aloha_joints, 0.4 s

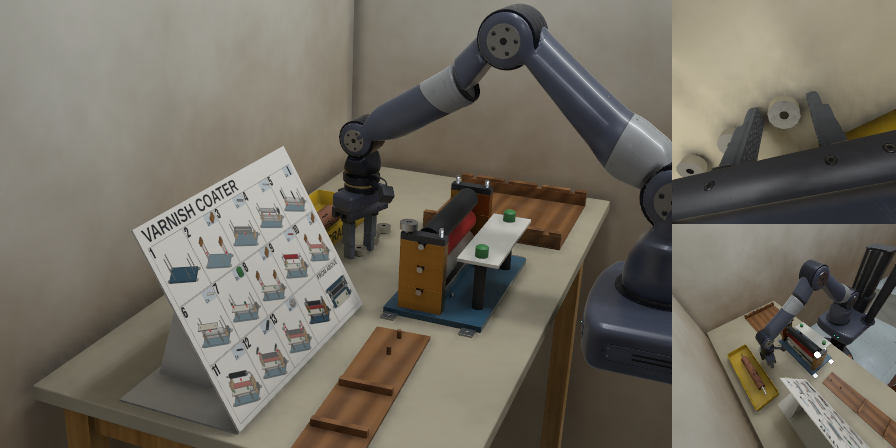R joints 4 59 64 0 57 14, 623 -40 12, 1 0 -100, 31 95 0, 46. Torso joints 475. Base. Camera 14 1480 705, 37 -85 -37, -92 -40 2
[0.072, 1.022, 1.119, 0.001, 0.993, 0.248, 0.42, 0.475, 0.000, 0.000, 0.000]

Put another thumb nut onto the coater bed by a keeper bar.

[0.073, 1.021, 1.120, 0.004, 0.990, 0.245, 0.01, 0.475, 0.000, 0.000, 0.000]
